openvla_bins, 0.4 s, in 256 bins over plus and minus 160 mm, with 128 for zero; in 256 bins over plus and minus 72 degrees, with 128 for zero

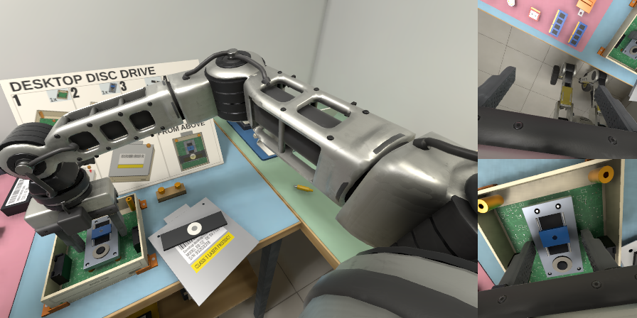R -271 153 401, 0 79 62, 89 -28 35, 64. L -407 105 89, 0 79 62, 77 -40 51, 110. Head -40 38. Camera 394, 0 -79 -62

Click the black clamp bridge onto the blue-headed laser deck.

128 124 125 128 128 128 162 128 128 128 128 128 128 255 128 128
